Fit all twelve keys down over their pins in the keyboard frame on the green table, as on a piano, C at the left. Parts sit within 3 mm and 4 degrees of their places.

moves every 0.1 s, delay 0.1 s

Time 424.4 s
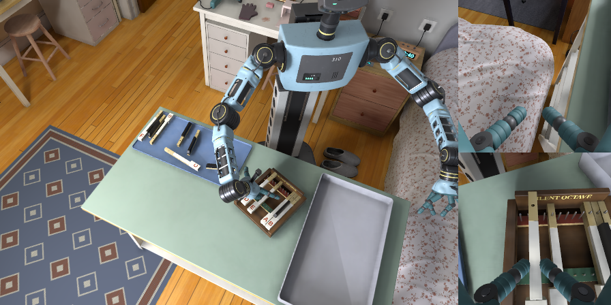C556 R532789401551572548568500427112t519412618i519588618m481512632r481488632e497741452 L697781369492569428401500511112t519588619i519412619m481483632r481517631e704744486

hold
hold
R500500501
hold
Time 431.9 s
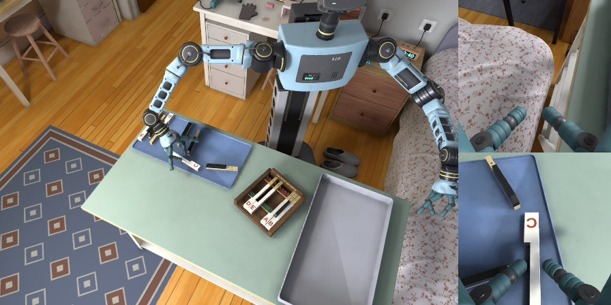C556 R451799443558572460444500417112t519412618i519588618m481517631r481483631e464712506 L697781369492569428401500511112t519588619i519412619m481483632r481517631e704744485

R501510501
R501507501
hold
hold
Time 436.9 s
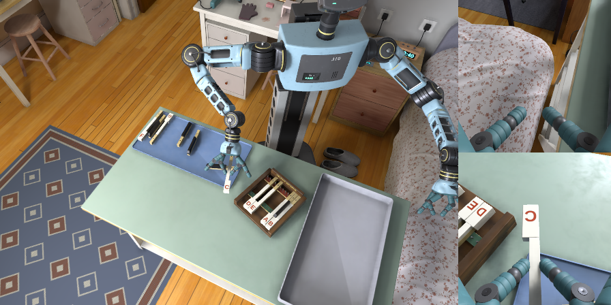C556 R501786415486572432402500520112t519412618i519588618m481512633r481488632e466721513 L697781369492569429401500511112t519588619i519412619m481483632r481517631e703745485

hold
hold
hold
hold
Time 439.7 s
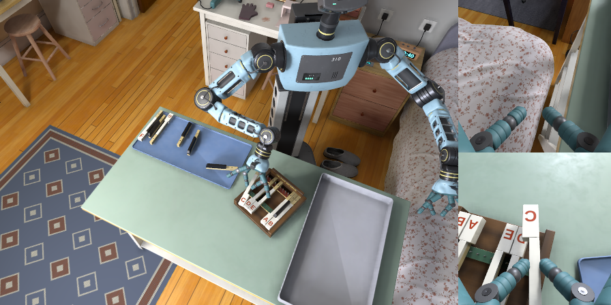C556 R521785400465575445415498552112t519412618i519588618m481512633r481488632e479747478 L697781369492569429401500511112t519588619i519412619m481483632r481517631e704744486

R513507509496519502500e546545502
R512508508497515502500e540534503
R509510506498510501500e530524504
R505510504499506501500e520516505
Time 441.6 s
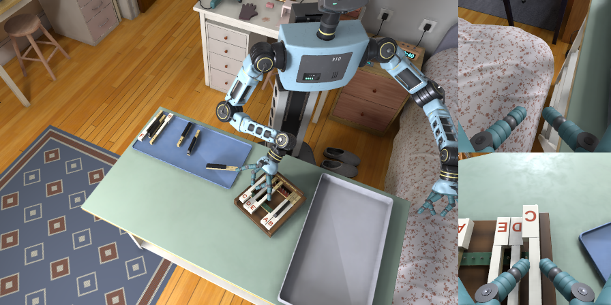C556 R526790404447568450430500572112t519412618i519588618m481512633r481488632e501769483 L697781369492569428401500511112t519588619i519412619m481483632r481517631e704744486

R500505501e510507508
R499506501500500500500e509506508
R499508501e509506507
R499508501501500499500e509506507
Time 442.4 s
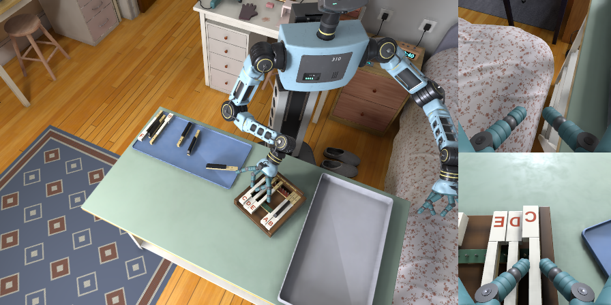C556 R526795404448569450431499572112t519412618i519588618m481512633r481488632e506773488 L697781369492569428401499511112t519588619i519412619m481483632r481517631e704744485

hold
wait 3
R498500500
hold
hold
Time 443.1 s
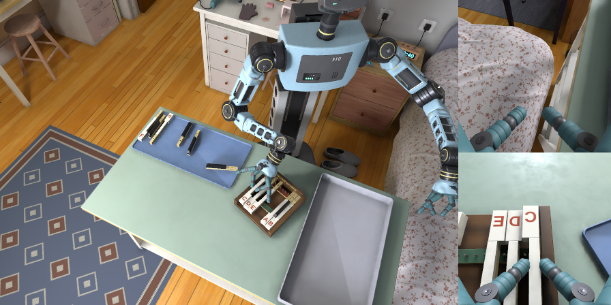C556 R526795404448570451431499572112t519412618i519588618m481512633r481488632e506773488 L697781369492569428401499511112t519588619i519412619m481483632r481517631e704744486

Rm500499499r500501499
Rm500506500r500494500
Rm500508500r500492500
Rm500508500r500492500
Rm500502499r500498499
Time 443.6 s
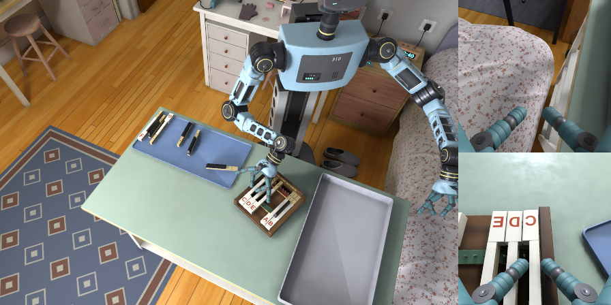C556 R525795403448570451431499572112t519412618i519588618m481516633r481484632e506773488 L697781369492569428401499511112t519588619i519412619m481483632r481517631e704744485

Rm500498499r500502499
Rr500505499
Rr500503499
Rr500501500
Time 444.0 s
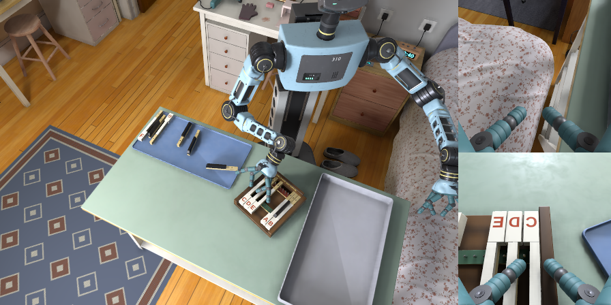C556 R525795403448569451431499572112t519412618i519588618m481518632r481483632e506773488 L697781369492569428401499511112t519588619i519412619m481483632r481517631e704744485

hold
Rr500499500
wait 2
R498494503
R494489505500499500500e501502506
R484483513e499503519
R472481522500497499500e497504534
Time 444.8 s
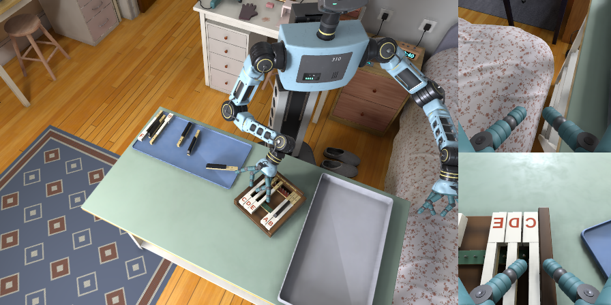C556 R525794404448570450430499572112t519412618i519588618m481517632r481483631e506773489 L697781369492569428401499511112t519588619i519412619m481483632r481517631e704744486

R459484532500497499500e495502552
R449488538500496500500e495499565
R443493543500496501500e489489571
R441496543500495501500
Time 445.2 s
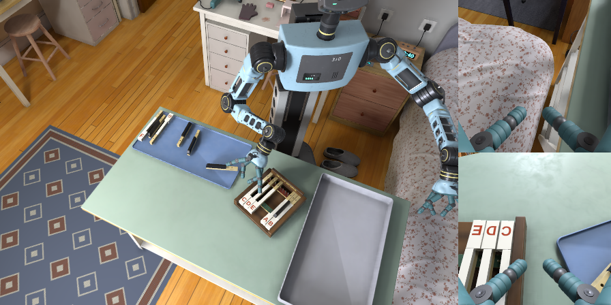C556 R514789412451571449428500569112t519412618i519588618m481517632r481483631e504774503 L697781369492569428401499511112t519588619i519412619m481483632r481517631e704744486

R439498539500495501500
R437499534500495501500
R436500532500495501500e484463555
R437499534500496501500e492463553
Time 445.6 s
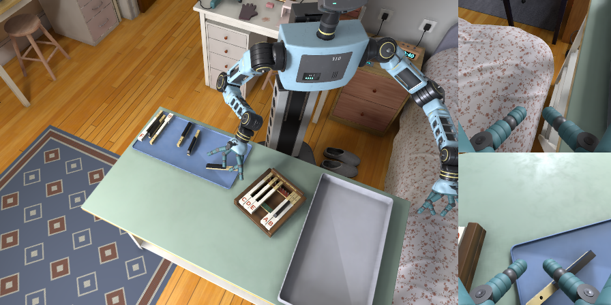C556 R495788424454571446424500565112t519412618i519588618m481517632r481483631e498766526 L697781369492569428401499511112t519588619i519412619m481483632r481517631e704744485

R441499540500496500500e511470553
R446499547500496500500e531478551
R450499552500496500500e544484546
R452499555501496501500e546487538
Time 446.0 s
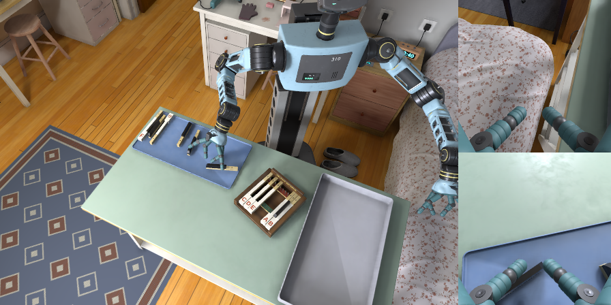C556 R476788436458571444420501560112t519412618i519588618m481517632r481483631e500756543 L697781369492569428401500511112t519588619i519412619m481483632r481517631e704744485

R450499553501496501500e539490527
R447500549500495501500e528494517
R444500546500495501500e518500507
R442500545500495501500e511507499
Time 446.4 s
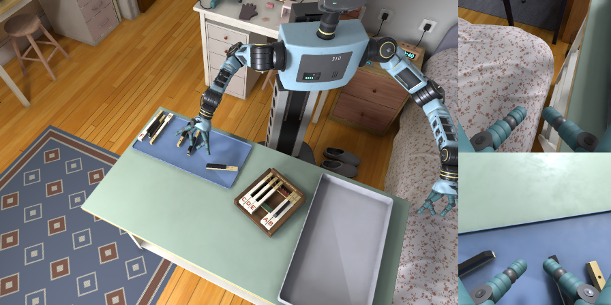C556 R460788453461572442417500556112t519412618i519588618m481517632r481483631e512751554 L697781369492569428401499511112t519588619i519412619m481483632r481517631e704744485

R442499545500495500500e506513491
R443499544500495500500e499517486
R443499544500495500500e492517482
R444500543500495500500e483512482
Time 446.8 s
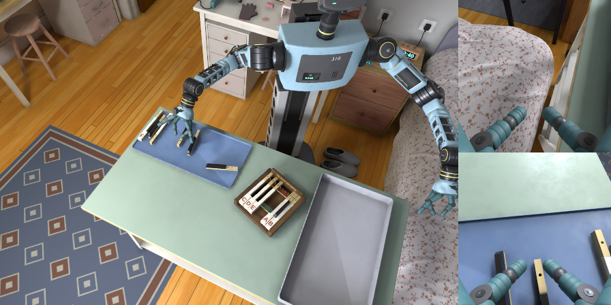C556 R441788467465572440414500550112t519412618i519588618m481517632r481483631e515754553 L697781369492569428401500511112t519588619i519412619m481483632r481517631e704744485

R444502543500495500500
R446505542500496500500
R452510537501496500500
R461514530501497500500
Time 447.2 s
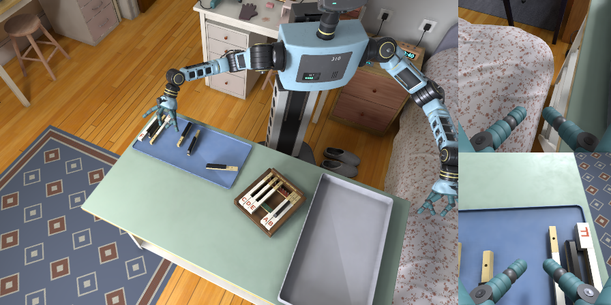C556 R422788481469572437411501545112t519412618i519588618m481517632r481483631e508756548 L697781369492569428401500511112t519588619i519412619m481483632r481517631e703744485

R473516520
R485515512501499501500
R494511505
hold
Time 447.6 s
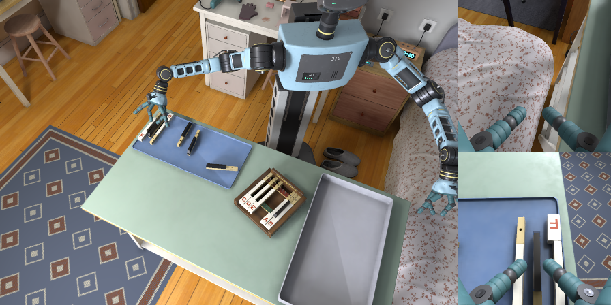C556 R411793489471572437409501542112t519412618i519588618m481517632r481483631e501755545 L697781369492569428401500511112t519588619i519412619m481483632r481517631e704744485

R500502501
hold
hold
R501505501
R502510502
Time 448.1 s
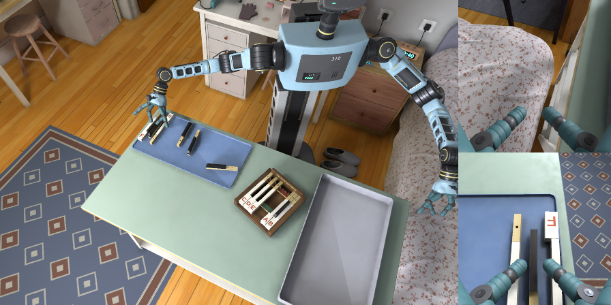C556 R411794489471572437409500542112t519412618i519588618m481517632r481483631e501755544 L697781369492569428401500511112t519588619i519412619m481483632r481517631e704744485

R502514502
R502515502
R501512501
R500509501
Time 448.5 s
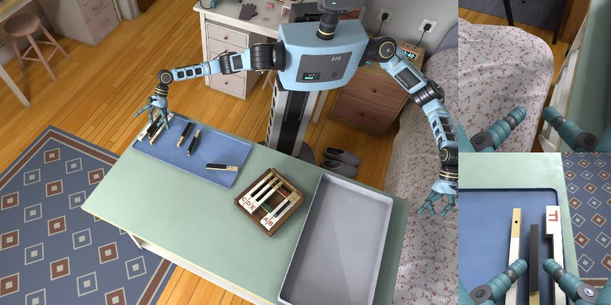C556 R412799489471572437409500542112t519412618i519588618m481517632r481483631e501756544 L697781369492569428401500511112t519588619i519412619m481483632r481517631e704744485

hold
R500502501
hold
hold
hold
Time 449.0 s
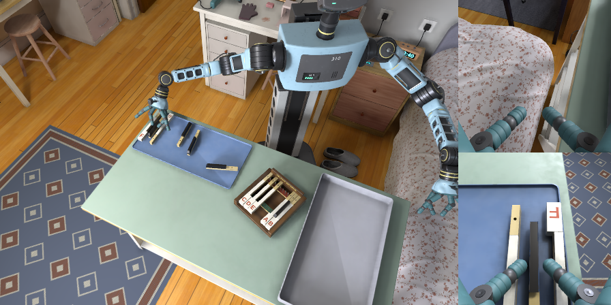C556 R412801489471572437409500542112t519412618i519588618m481517632r481483631e501757543 L697781369492569428401500511112t519588619i519412619m481483632r481517631e704744485

hold
R501499501
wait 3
Rm500492499r500507500
Rm500489498r500510499
hold
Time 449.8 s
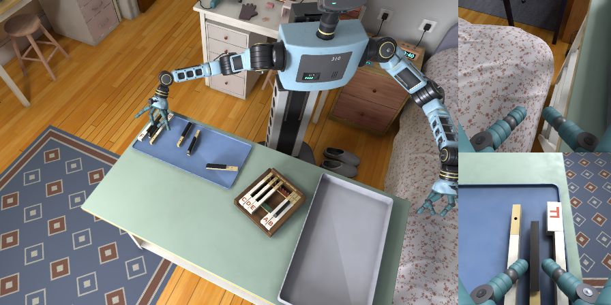C556 R412800490471572437409500542112t519412618i519588618m481514631r481486631e502757543 L697781369492569428401500511112t519588619i519412619m481483632r481517631e704744485

Rm500493499r500508499
Rm500489497r500512497
Rm500486496r500515495
Rm500485494r500517492
Rm500483492r500518492
Rm500482492
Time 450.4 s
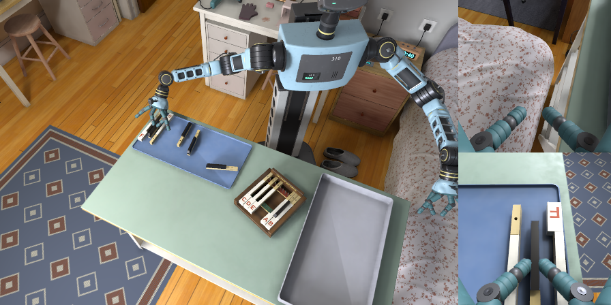C556 R412800490471572437409500542112t519412618i519588618m481511632r481490632e502757543 L697781369492569428401500511112t519588619i519412619m481483632r481517631e704744485

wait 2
R500494500
R501486500
R504471497500501500500
R511460493
R526458483500502500500
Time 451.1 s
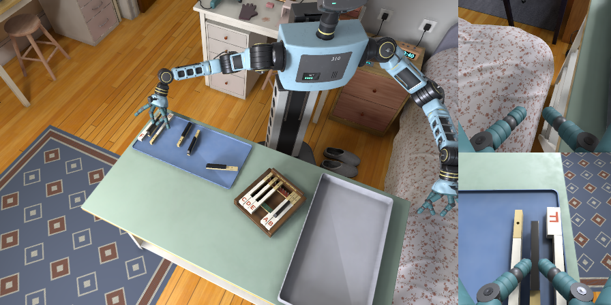C556 R412795489470572437410500543112t519412618i519588618m481510632r481490632e502756544 L697781369492569428401500511112t519588619i519412619m481483632r481517631e704744485

R541464473500503500500
R553476464500504500500
R559486459499505500500
R561493456499505499500
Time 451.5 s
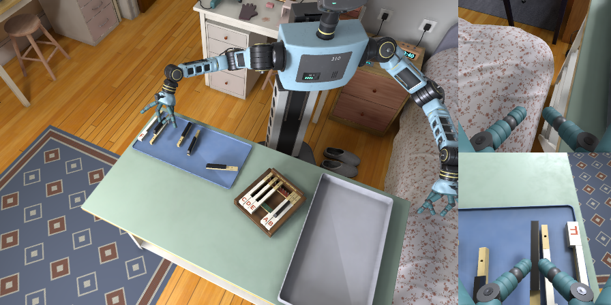C556 R425784480467573439411499547112t519412618i519588618m481510632r481490632e508755549 L697781369492569428401500511112t519588619i519412619m481483632r481517631e704744485

R562497456499505499500
R562499456499504499500
R562500456499504500500
R560500454499504500500
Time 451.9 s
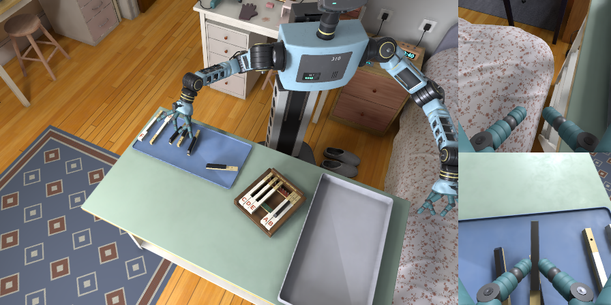C556 R445783466464573441414499552112t519412618i519588618m481510632r481490632e518759550 L697781369492569428401500511112t519588619i519412619m481483632r481517631e704744485

R556500452499505499500
R547499446499505499500
R540499441499505499500
R538499438499504500500e492527454
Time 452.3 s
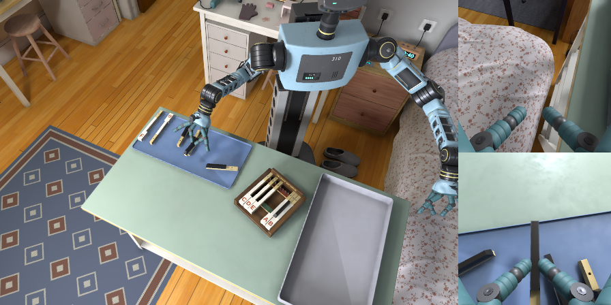C556 R463783450461572443418500557112t519412618i519588618m481510632r481490632e525766543 L697781369492569428401500511112t519588619i519412619m481483632r481517631e703744485

R542499441500504500500e496524453
R549499447500504500500e503520456
R556498454499504500500e512517459
R562498462499504500500e519513466
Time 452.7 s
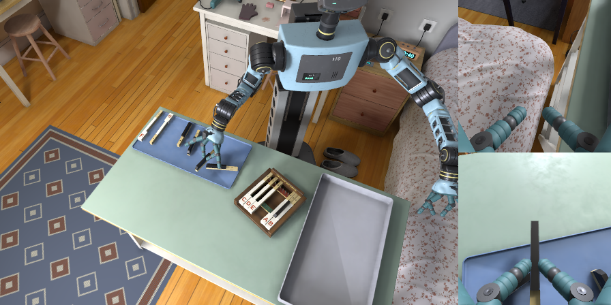C556 R477784431458572445421500561112t519412618i519588618m481510632r481490632e524774528 L697781369492569428401500511112t519588619i519412619m481483632r481517631e704744485

R567498470499504499500e525510472
R570499479500504499500e530506481
R572500486500504499500e532503485
R570500483500504500500e532502480
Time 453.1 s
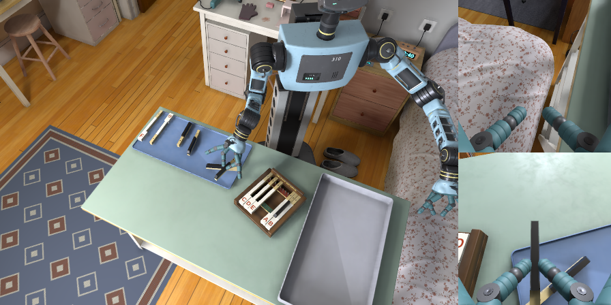C556 R499783421455572447424500565112t519412618i519588618m481510632r481490632e532778518 L697781369492569428401500511112t519588619i519412619m481483632r481517631e704744485

R566500476500504500500e531502471
R561501469500504499500e526502463
R555503467499504499500e514502460
R546505471499503499500e507501466
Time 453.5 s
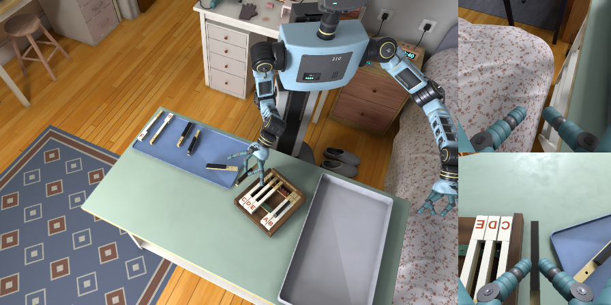C556 R520784414452572450428500569112t519412618i519588618m481510632r481490632e542779511 L697781369492569428401500511112t519588619i519412619m481483632r481517631e704744485

R537508478499502500500e506500475
R525509488500501500500
R515509495
R507506499500500499500
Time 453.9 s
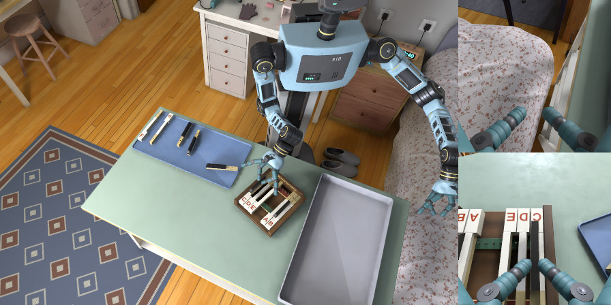C556 R533786407450572451430500571112t519412618i519588618m481510632r481490632e545779501 L697781369492569428401499511112t519588619i519412619m481483632r481517631e704744485

hold
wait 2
R499500501
hold
hold
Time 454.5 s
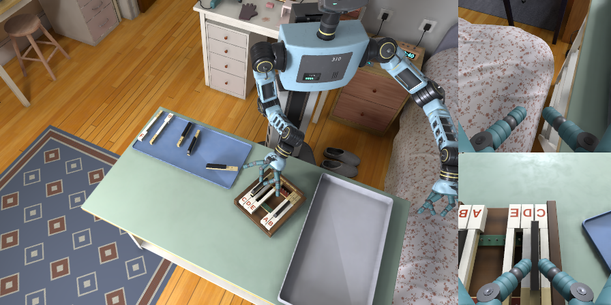C556 R534787406451572451430500571112t519412618i519588618m481510632r481490632e546779501 L697781369492569428401499511112t519588619i519412619m481483632r481517631e704744485

hold
R498500501
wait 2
R499500502499500500500
R499501502499500501500
R499502502498500502500
R499502502498500502500
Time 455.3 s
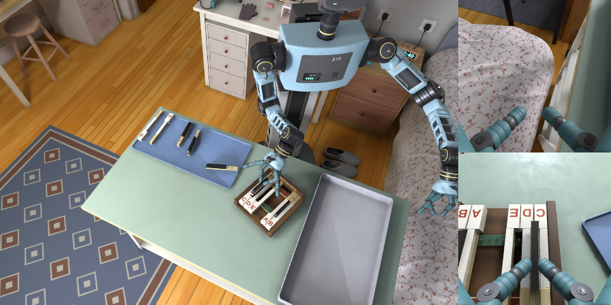C556 R534788406450572451430500571112t519412618i519588618m481510632r481490632e545779502 L697781369492569428401499511112t519588619i519412619m481483632r481517631e704744485

R500503502498500502500
R500503501
R500503501
R499503501
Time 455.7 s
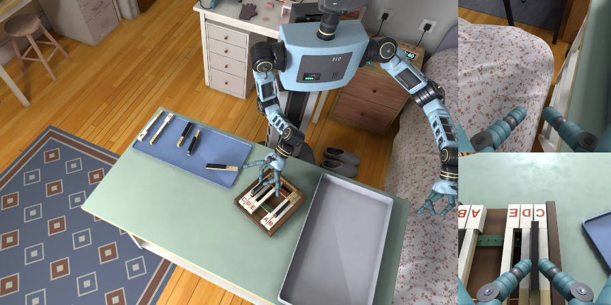C556 R534788407449569449430500571112t519412618i519588618m481510632r481490632e545779503 L697781369492569428401499511112t519588619i519412619m481483632r481517631e704744485

R499504501
R499506501
R499508501
R499508501
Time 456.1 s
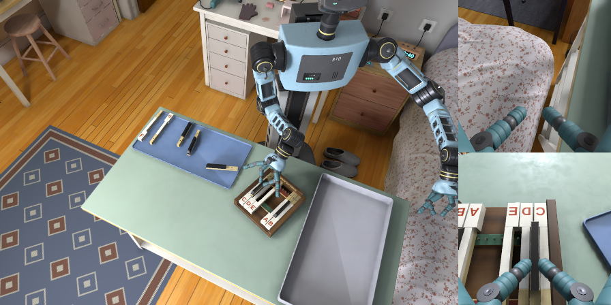C556 R534790407449569449430500571112t519412618i519588618m481510632r481490632e544779504 L697781369492569428401499511112t519588619i519412619m481483632r481517631e704744485

R499508501501500499500
R498508501
R499509501
R499508501
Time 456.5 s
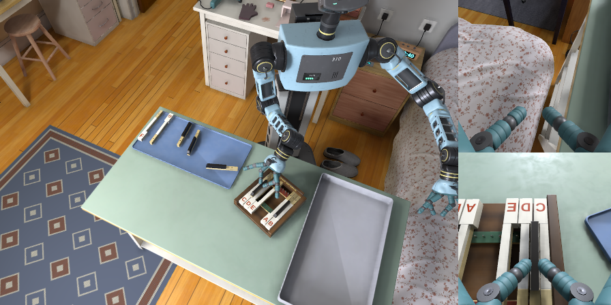C556 R534793407449570450430500571112t519412618i519588618m481510632r481490632e544779505 L697781369492569428401499511112t519588619i519412619m481483632r481517631e704744485

R499506501
R499503501500500499500
hold
hold
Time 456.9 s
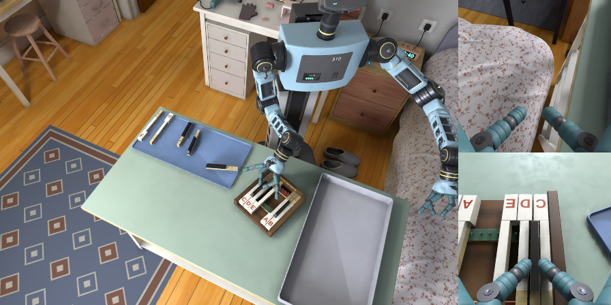C556 R534795407450571450430500571112t519412618i519588618m481510632r481490632e544779505 L697781369492569428401499511112t519588619i519412619m481483632r481517631e704744485

hold
Rm500507500r500490500
Rm500510500r500491499
Rm500509499
Rm500508500r500495500
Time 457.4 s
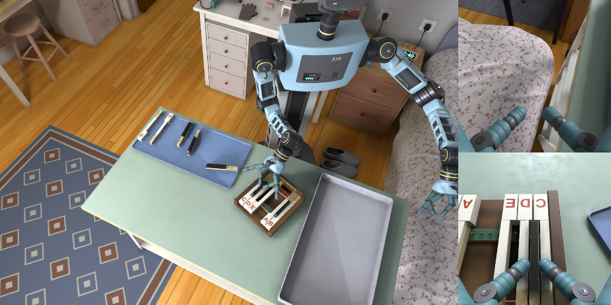C556 R534795407450571450430500571112t519412618i519588618m481514632r481485632e544779505 L697781369492569428401499511112t519588619i519412619m481483632r481517631e704744485

Rm500502500r500500501
Rm500498500r500502500
hold
Rm500497500r500503499
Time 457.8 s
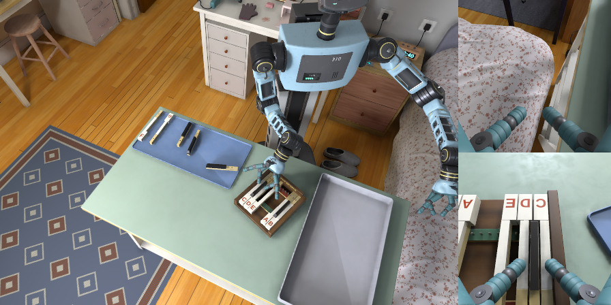C556 R534795407450571450430500571112t519412618i519588618m481519632r481482632e544779505 L697781369492569428401499511112t519588619i519412619m481483632r481517631e704744485

Rr500501499
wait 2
R497494502m500500499
R493489504
R481483512500499500500e489501506
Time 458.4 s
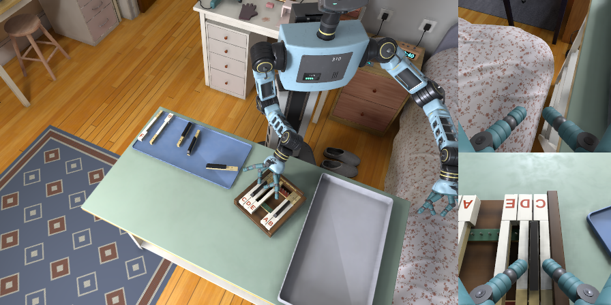C556 R534794407450571450430500571112t519412618i519588618m481517631r481484631e544779505 L697781369492569428401499511112t519588619i519412619m481483632r481517631e704744485

R468482520500498500500
R454485529500497500500
R445490535500496500500
R439494537500496500500e468494542
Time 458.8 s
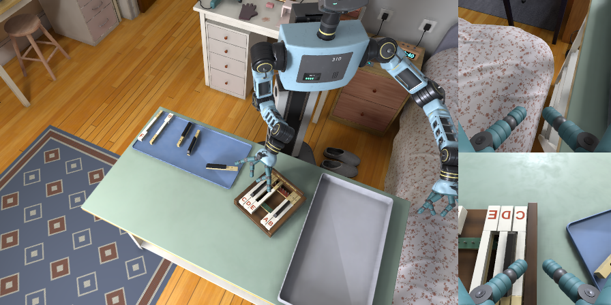C556 R523789413452571449428501569112t519412618i519588618m481517631r481484631e540779510 L697781369492569428401499511112t519588619i519412619m481483632r481517631e704744485

R437496535500496501500e467491541
R434498528500496501500e467490533
R432499521501496501500e468489525
R431499521500497500500e469487523
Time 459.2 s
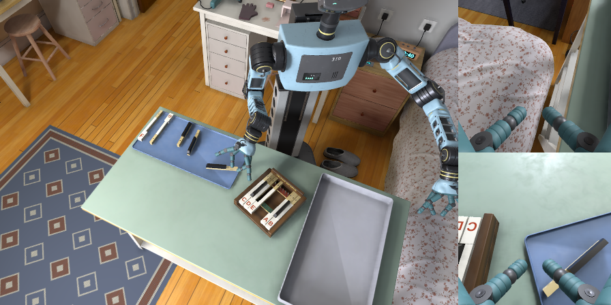C556 R503788423454571447424501566112t519412618i519588618m481517631r481484631e529777523 L697781369492569428401499511112t519588619i519412619m481483632r481517631e704744485

R432499525500497500500e472484527
R435500534500497500500e478479534
R440499541500497501500e484474540
R447499549500497500500
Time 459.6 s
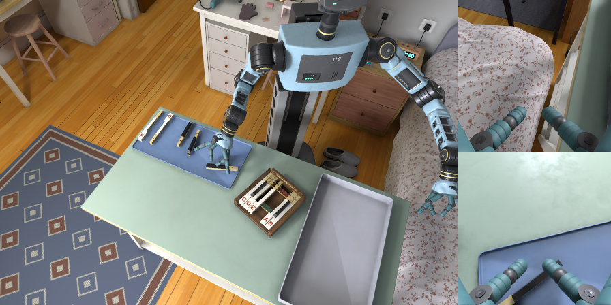C556 R481788431457572445422501562112t519412618i519588618m481517631r481484631e520772532 L697781369492569428401499511112t519588619i519412619m481483632r481517631e704744485

R452499554500497500500
R452499554500496500500e503467541
R449500552500496501500e508478526
R445500547500496501500e506488514
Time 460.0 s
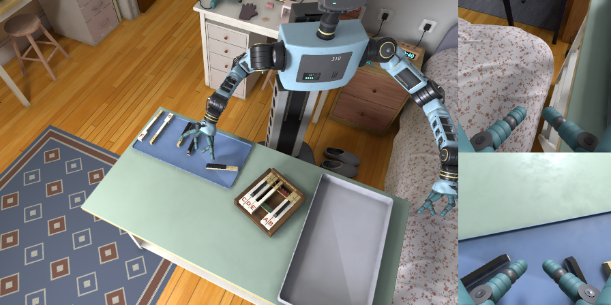C556 R465788448460572443419501559112t519412618i519588618m481517631r481484631e518761547 L697781369492569428401499511112t519588619i519412619m481483632r481517631e704744485

R442500544500497501500e501496504
R440499541500497500500e492497500
R439499540500497500500e487501494
R438499540500496500500e480499494
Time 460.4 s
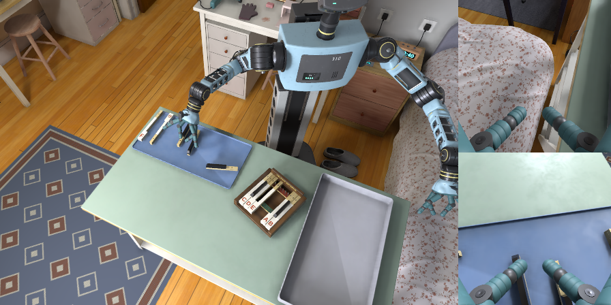C556 R446788462462572442416501555112t519412618i519588618m481517631r481484631e518758551 L697781369492569428401499511112t519588619i519412619m481483632r481517631e704744485

R439500540500496500500
R439500540500496501500
R439500540501496501500
R439502540501497501500
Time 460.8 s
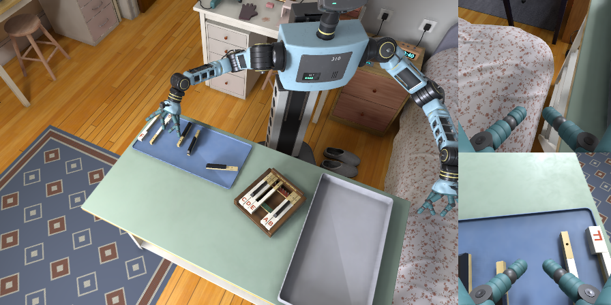C556 R426788474465572440414501551112t519412618i519588618m481517631r481484631e510756549 L697781369492569428401500511112t519588619i519412619m481483632r481517631e703744485

R441505539501497500500
R448511534500497500500
R458516528
R472518518
